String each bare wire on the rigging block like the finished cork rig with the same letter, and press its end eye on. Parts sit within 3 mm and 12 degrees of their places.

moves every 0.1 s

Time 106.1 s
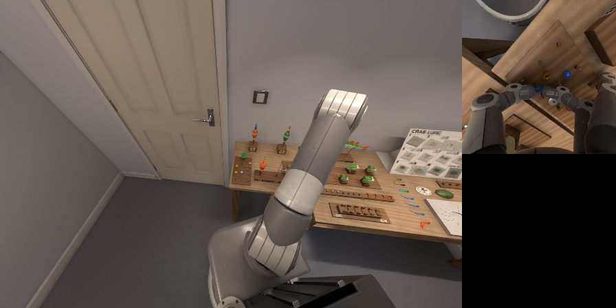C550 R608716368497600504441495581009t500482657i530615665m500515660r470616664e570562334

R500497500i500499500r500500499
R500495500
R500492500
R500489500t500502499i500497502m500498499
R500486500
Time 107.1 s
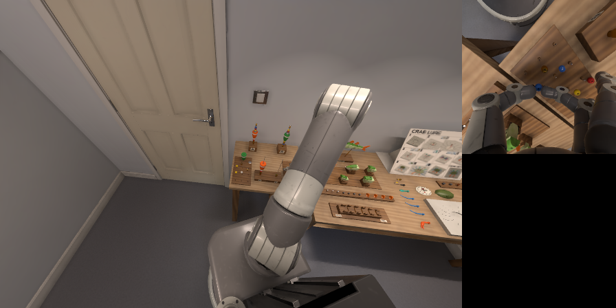C550 R608708368497600504441495581007t500483657i530610668m500513660r470611668e567557331

hold
hold
hold
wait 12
R500496500
R500491500
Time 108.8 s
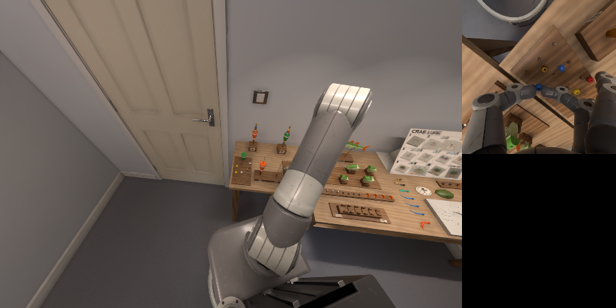C550 R608707368497600504441495581007t500483657i530610668m500513660r470611668e567557331

R500488499
R499486499500501500500
R498479500500502501500
R498473501500503501500
R498470500500503500500
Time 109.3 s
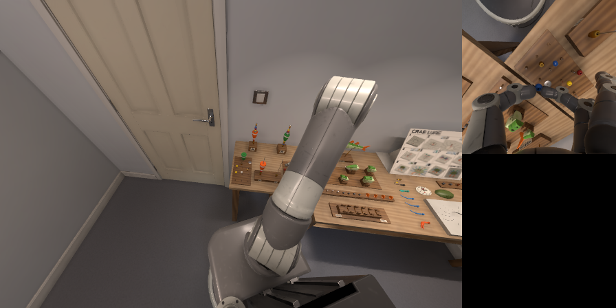C550 R607696368496600505444494583007t500483657i530610668m500513660r470611668e563551326

R497470500499503500500
R493471502499504500500
R491473503500505500500
R489473504500505500500
R489472503499505500500e481488491
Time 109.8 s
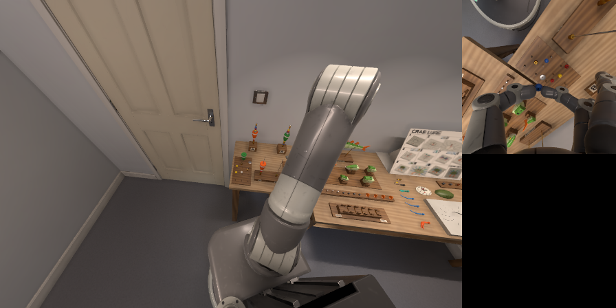C550 R603680369497600505451494587007t500483657i530610668m500513660r470611668e554542320

R489472504499505500500
R490473503500505500500
R490473502500505501500
R489473502500505501500
R485475504499508500500
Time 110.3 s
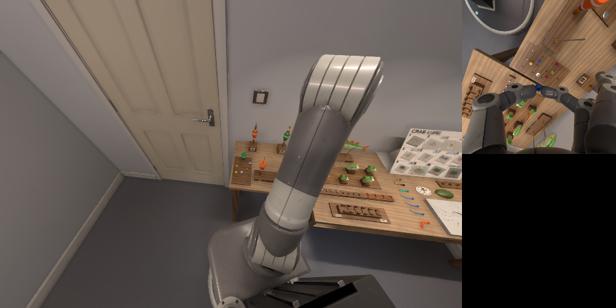C550 R596665371498600506460494592007t500483657i530610668m500513660r470611668e545535312

R481479505499510500500
R478484506500510500500
R475488506500509500500
R473494506500508501500
R472499507499507501500
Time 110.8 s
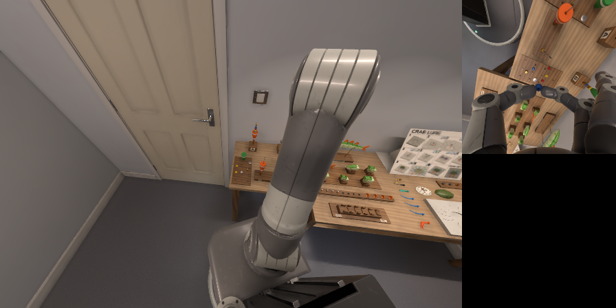C550 R583658374498600506477494597007t500483657i530610668m500513660r470611668e538531306

R471502507499506500500
R472502507500505500500
R477502505500504501500
R484503503500503501500
R492506502
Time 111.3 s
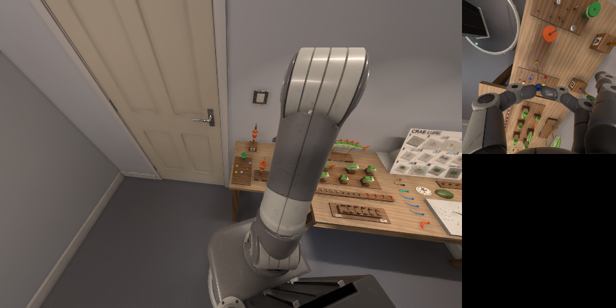C550 R571660377499600505486494599007t500483657i530610668m500513660r470611668e533531305

R497507501
R500506500
R501504499
R500503499
hold
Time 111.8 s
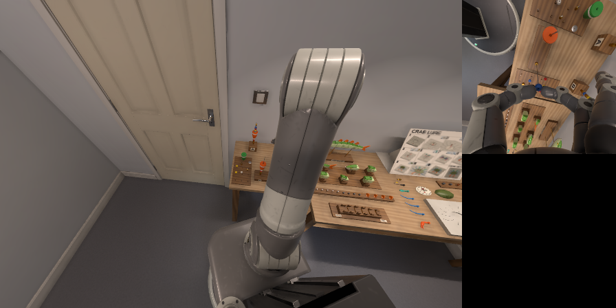C550 R571662377498600505485494599007t500483657i530610668m500513660r470611668e533532307

hold
hold
R500501500
R500502500
R500503500
R500503500
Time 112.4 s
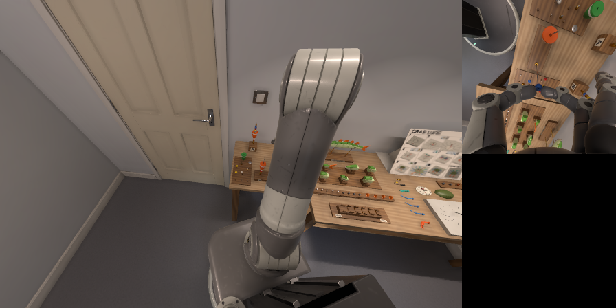C550 R571663377498600506485494599007t500483657i530610668m500513660r470611668e533532308

R500504500
R500505500
R500505500500500499500
R500505500
R499505499
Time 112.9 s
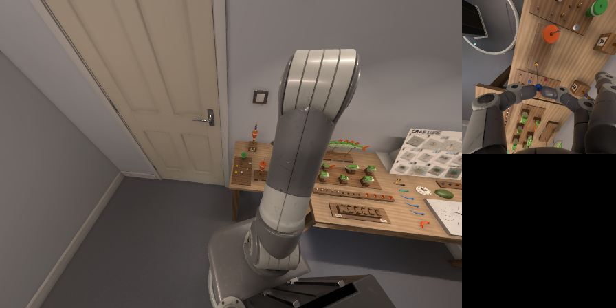C550 R571666377499600506485494599007t500483657i530610668m500513659r470611668e533532309

R499506500
R500506500
R499505500
R499503500
hold
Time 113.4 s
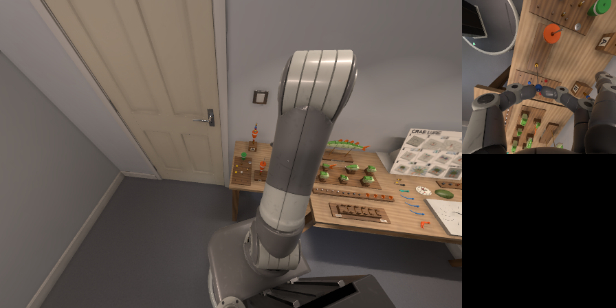C550 R571668377499600506485494599007t500483657i530610668m500513659r470611668e533533311

hold
Rm500499500r500505496
Rt500494507i500502498m500507507r500509493
Rt500474519i500507495m500532520
Rt500445522i500512491m500553521r500507494
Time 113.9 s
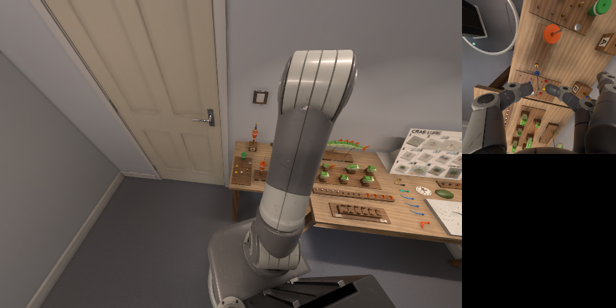C550 R571668377499600506485494599037t500471670i530614665m500531674r470616665e533533311

Rt500435513i500511492m500562511r500511491
Ri500508493m500544501
Rt500469495
Ri500502498m500513497
hold
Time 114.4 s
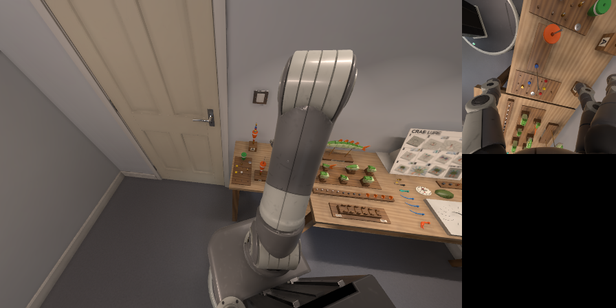C550 R571668377499600506485494599152t500410677i530624657m500587679r470623658e533533311

R500498500t500501499m500499499r500501499
R500491500t500510499m500490499r500501499
R501482500500501500500t500510499m500489499
R503475500500504500500t500511499m500490499
R505474499500508500500t500508500m500489500
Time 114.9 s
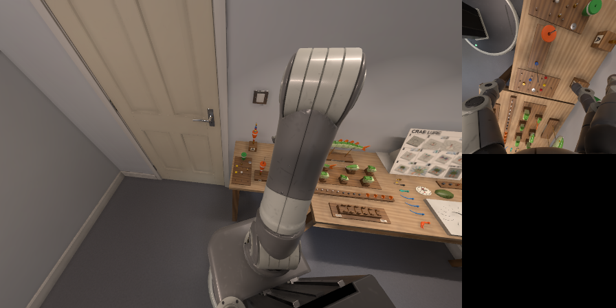C550 R571660377499600506490494599131t500422676i530625657m500576678r470623659e533531306

R508481498499513500500t500507500m500488500
R510490496499517500500t500506500m500488500
R511495496499519500500t500506500m500488500
R510498496499519501500t500507500m500488500
R510500496499519501500t500508500m500488500
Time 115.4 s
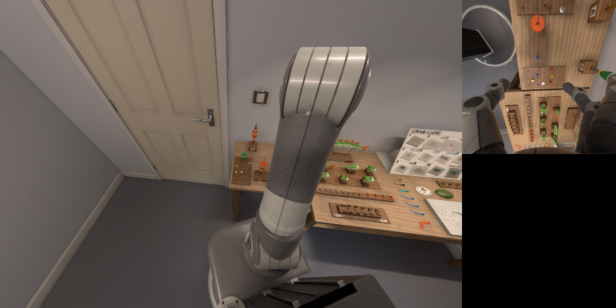C550 R577655375500600504523496597104t500430676i530625657m500557678r470623659e532530304

R511501496499518500500t500509499m500488500
R511501496500518500500t500509499m500488500
R510501496500519500500t500509500m500488500
R510501496499519500500t500509500m500488500
R511502496499519500500t500510500m500488500
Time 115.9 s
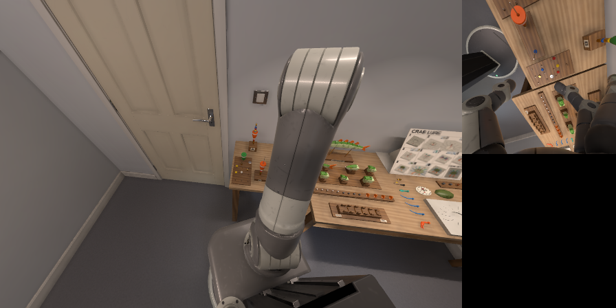C550 R582656373501600503553497585077t500441676i530625657m500541678r470623659e532531306

R512511495499519500500t500510500m500488500
R512521495500518500500t500511500m500488500e499509519
R513527496500518500500t500512500m500488500
R512528496500519500500t500512500m500489500
R513528495500519500500t500512500m500495500
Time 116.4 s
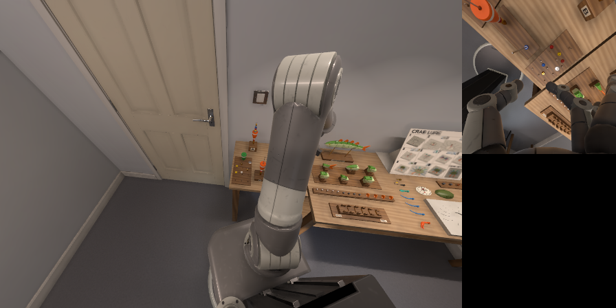C550 R589668370501600501582498557041t500458676i530625657m500523678r470623659e533536316

R514529494500518500500t500512500m500496500
R514532495500518501500t500512500
R513534495500519501500t500512500
R513534495500519500500
R512533494500518500500t500506498i500497502m500488496r500501499
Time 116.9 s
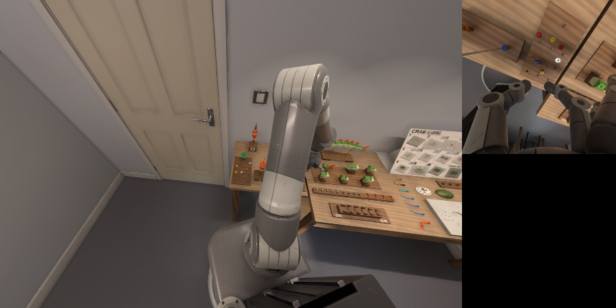C550 R597687368500600500597500524023t500473676i530625657m500520678r470623659e538546330

R508536495501513500500t500503500i500500501m500499500r500502498
R505538496501507500500t500506498i500499501m500492497r500501499
R503532498t500515495i500496503m500483492r500499501
R501524499t500500501i500501500m500502500r500503497
R501514500t500499502m500510504
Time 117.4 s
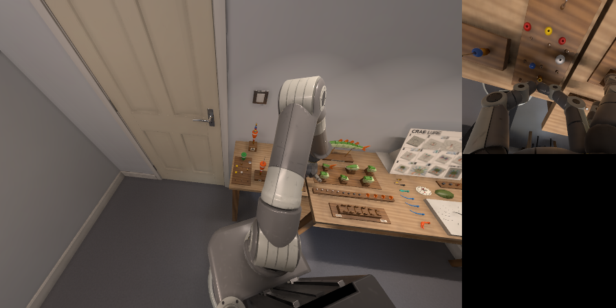C550 R599703366500600500599500515000t500483673i530621659m500506672r470621660e545556339

R501507501t500495503
R500504501r500504496
R500503500
Rr500505496
R500500500
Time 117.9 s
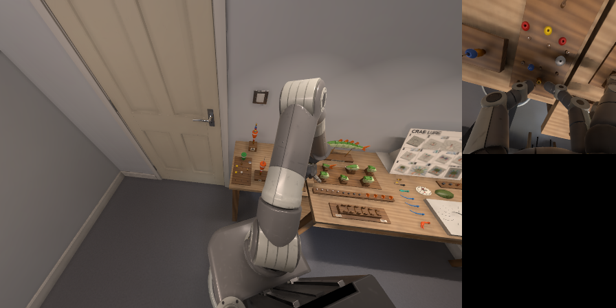C550 R599705366500600500599500515018t500478676i530625657m500520678r470623658e546558340

Rr500503497
hold
hold
R500502499
R500504498
R501507499
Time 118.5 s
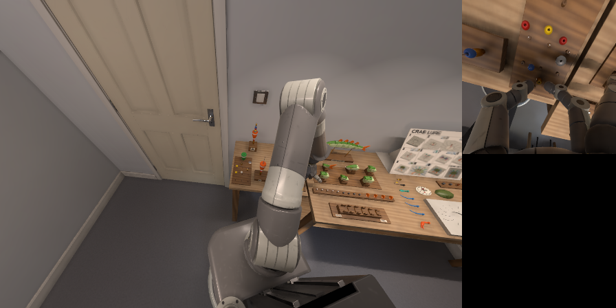C550 R599706366500600500599500515018t500478676i530625657m500520678r470625657e547558341

R501508500
R501508500
R500507500
R500505500
R500503500
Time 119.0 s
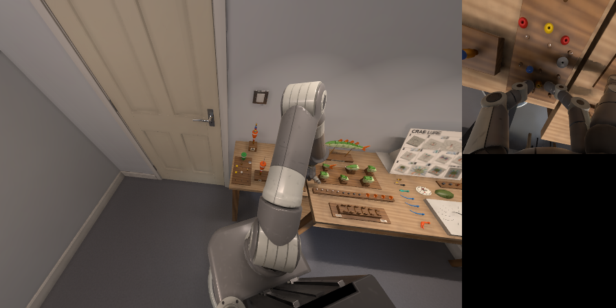C550 R600710366500600500599500515018t500478676i530625657m500520678r470625657e548561342

hold
hold
hold
Rt500505500m500494500
hold
Rt500505500m500494500
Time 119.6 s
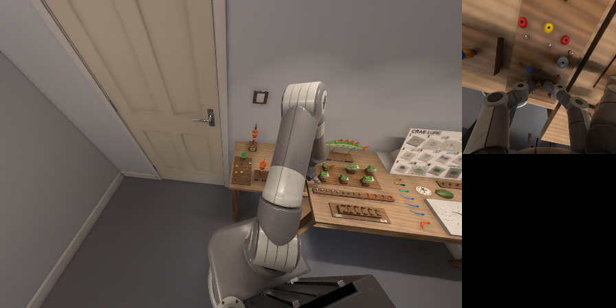C550 R600710366500600500599500515012t500481676i530625657m500516679r470625657e549561342

Rt500505500m500494500
Rt500502499i500499501m500495498r500498501
Rt500504498i500494505m500491496r500493506
R499501500i500493506r500493506
Rt500507498i500493506m500491497r500492506
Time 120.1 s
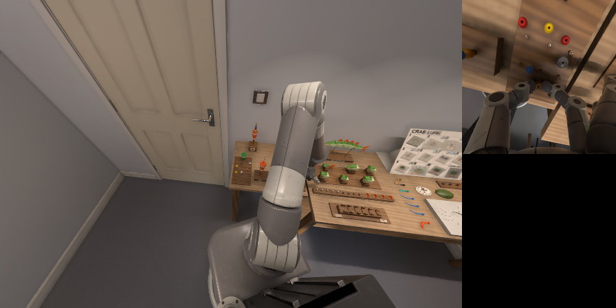C550 R600711366500600500599500515009t500482676i530620661m500514678r470620661e549561342

Ri500492506r500492506
Ri500492506r500492506
Ri500492505r500492505
R500499500i500493505r500492505
R500497500i500494504r500492505
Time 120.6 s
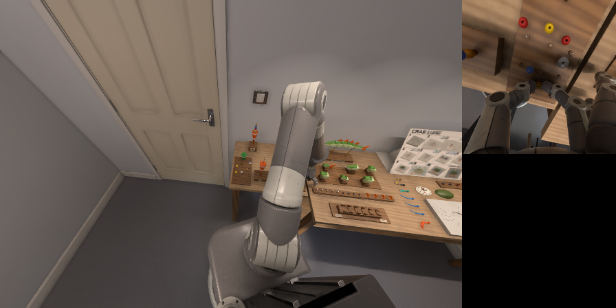C550 R599710366500600500599500515009t500483676i530609669m500515679r470608669e548561342

R501494500i500494503m500490496r500493504
R501490500i500497501r500494503
R500487500i500498501
R500485500i500496502
R500482500500499500500
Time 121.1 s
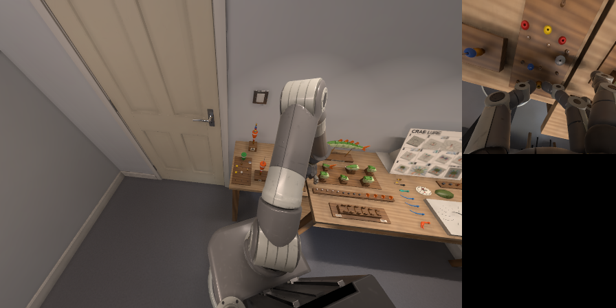C550 R600706366500600501599500515009t500483676i530604672m500515679r470600673e546557340

R500481500500497500500
R498476501500495500500
R497468501499493500500
R495463502499491500500
R491462503500489500500
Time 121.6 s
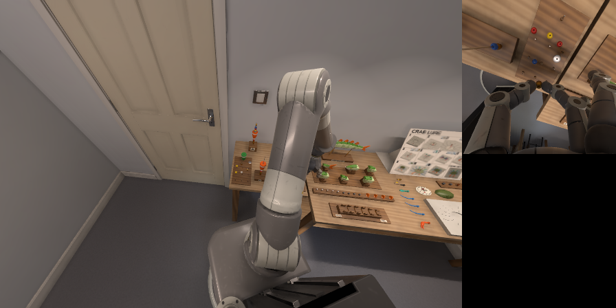C550 R598689367500600501597499526009t500483676i530600674m500515679r470600673e541548332

R489462504500488500500
R489462504499487500500
R489462505499488500500
R490462506499488500500
R491465505499487501500
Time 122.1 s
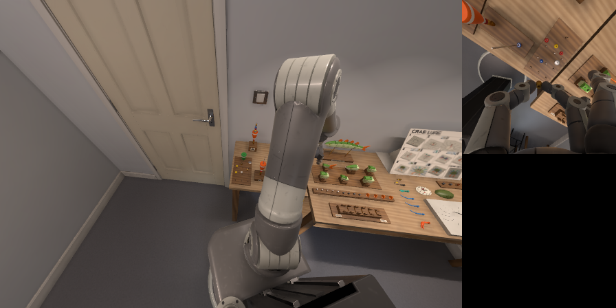C550 R593670369501600501589499545009t500483676i530600674m500515679r470600673e534537318

R490470504499486501500
R489476504499485500500
R488481505500483500500
R485487507500483501500
R480493509499483500500
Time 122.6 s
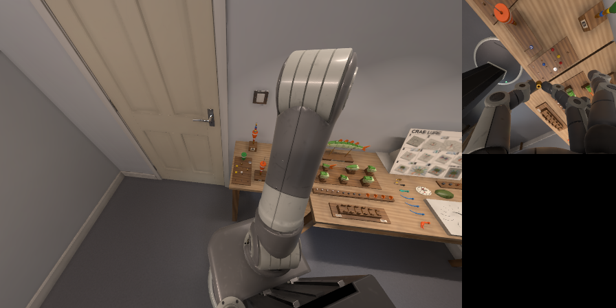C550 R587656371501600501572499569009t500483676i530600674m500515679r470600673e533532309

R474497511499482500500
R470499511500483500500
R473501510500486500500
R478504508500489501500
R486506505500494501500
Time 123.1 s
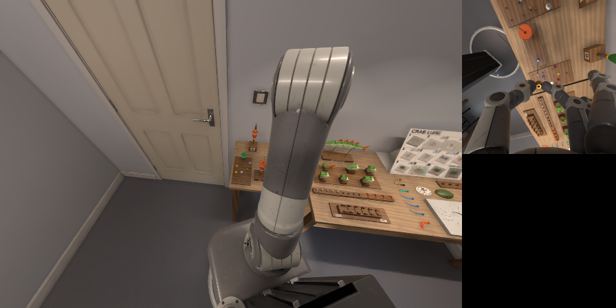C550 R572656377500600501547499588009t500483676i530600674m500515679r470600673e529531307

R494507502
R499506500
R501505500
R501504500500499500500
R500502499
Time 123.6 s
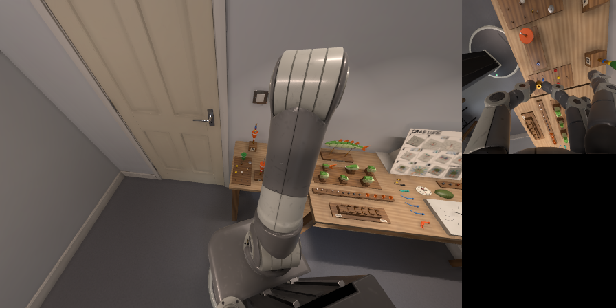C550 R571659377500600500545500589009t500483676i530600674m500515679r470600673e529532309

R500501499
hold
hold
R500500499
R500501499
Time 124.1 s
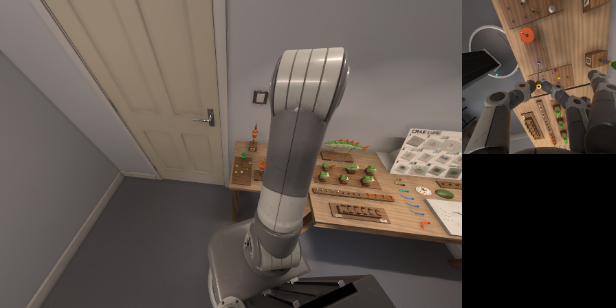C550 R571659377500600500545500589009t500483676i530600674m500515679r470600673e529532309

R500501499
R499502500
R499501500
hold
hold
hold
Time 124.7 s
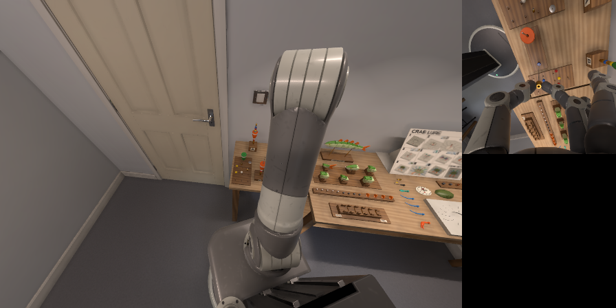C550 R570660377500600500545500589009t500483676i530600674m500515679r470600673e529532309

R500502500
R500503499
R500503499
R500503500
R500504500
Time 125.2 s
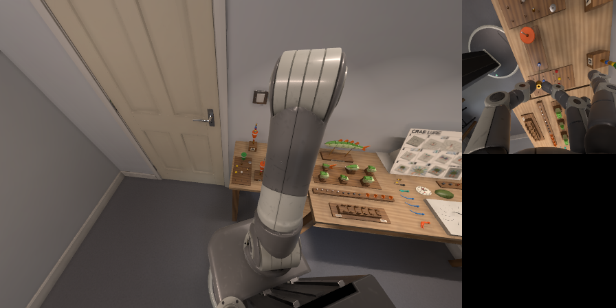C550 R570661377500600501545500589009t500483676i530600674m500515679r470600673e529533310

R500505500
R500506500
R500506500
R500505500
R500505500
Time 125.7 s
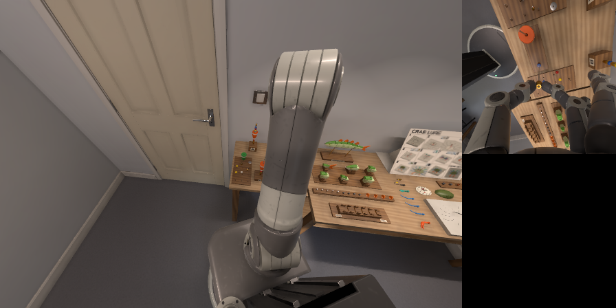C550 R570664377500600500545500589009t500483676i530600674m500515679r470600673e529534312

R500505500
hold
hold
R500500499
hold
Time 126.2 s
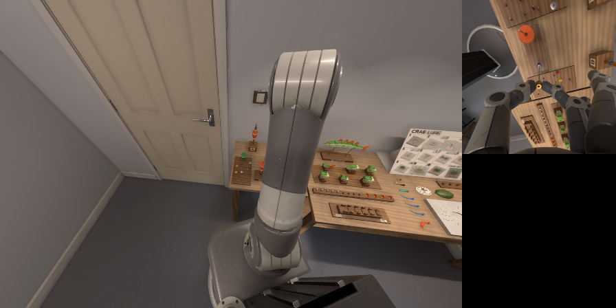C550 R570665376500600500545500589009t500483676i530600674m500515679r470600673e530534312

Rt500505498m500493498
Rt500502499m500498499
Rt500499500m500501500
Rt500497500m500502500
Rt500496500m500503500
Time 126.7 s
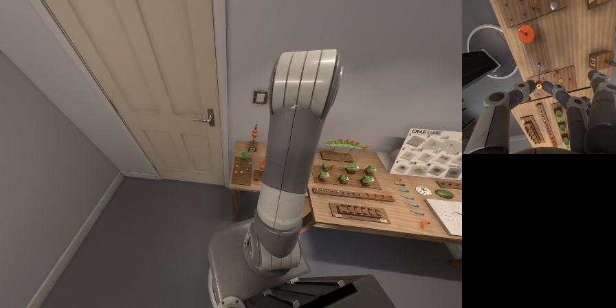C550 R570666376500600501545500589013t500481676i530600674m500517679r470600673e530534312

Rt500495500m500504500
Ri500512493m500505499r500512493
Ri500516490m500503499r500515491
Ri500516490r500516490
Ri500514490r500512491
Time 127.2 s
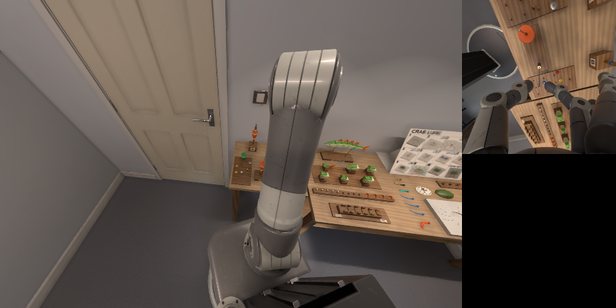C550 R570666376500600501545500589021t500477676i530616664m500521678r470615664e530534312

Ri500510492r500510493
Rr500508494
hold
Ri500504496
Rt500500499
R500498500
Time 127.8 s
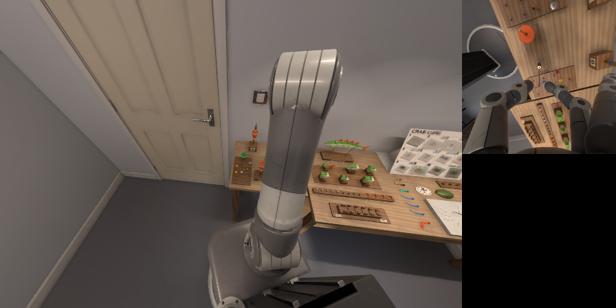C550 R570665376500600500545500589021t500477676i530621660m500521678r470624657e530534312

R500490500i500503497
R497482501
R487479504500496500500
R476481508500492500500
R467488511500490500500i500503497
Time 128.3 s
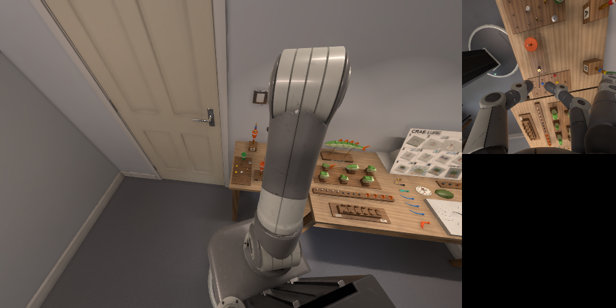C550 R565657378500600501539499592021t500477676i530620661m500521678r470624657e528531307

R462495513500489500500
R461499513499489500500
R460500513499490500500i500503497
R460501513500490500500i500503497
R461501513500490500500i500506494
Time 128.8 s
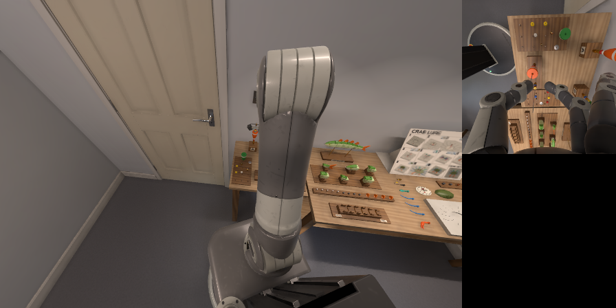C550 R543656385500600500520500598021t500477676i530618663m500521678r470624657e523531307

R465506513500490500500
R468513512500489501500
R476525509500489501500e488510517
R482534507501489501500
R484538505501489500500
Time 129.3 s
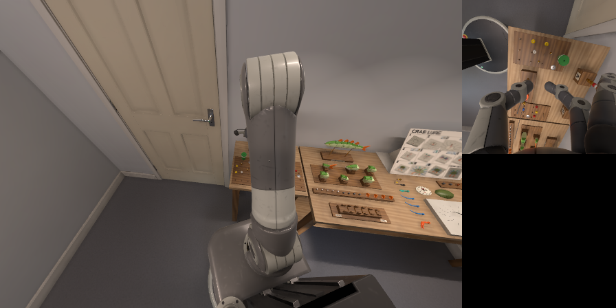C550 R527668391500600500497500600021t500477676i530619662m500521678r470624657e517536315

R483537506501490500500
R477534507501491501500
R472530508500492500500
R471529508500492500500
R472530508501493500500
